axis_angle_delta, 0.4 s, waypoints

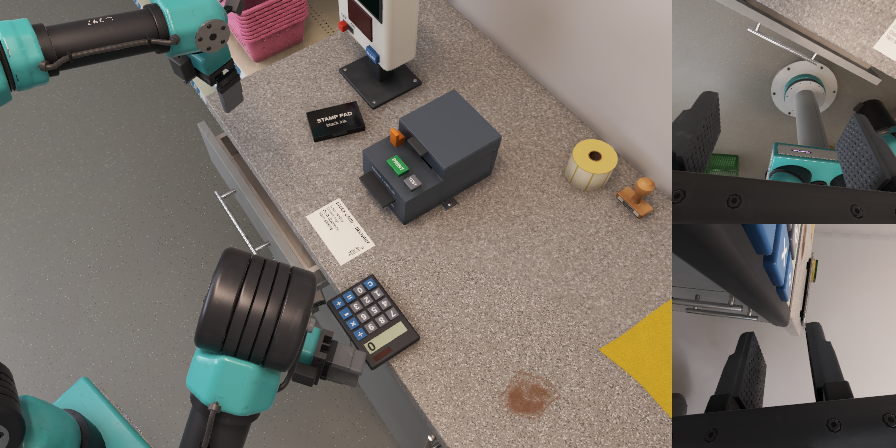R 467 -157 15, 43 -88 -18, 26 -7 96, 35. L 622 286 251, 0 0 -100, 0 -100 0, 94. Camera 254 -388 1001, 35 38 -86, 67 -74 -6

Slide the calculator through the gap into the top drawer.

right position: 3.0 -0.8 -0.7; rotation: -0.28 -0.96 -0.01 15.7; gripper: 3.1
